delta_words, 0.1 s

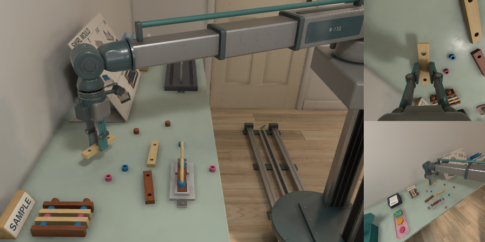R -218 494 730, 0 100 -1, 86 0 -51, 21. Camera 554, 0 50 86, 100 -1 0

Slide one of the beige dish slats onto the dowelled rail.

R right 43 up 43 near 17 ccw 8 close 21
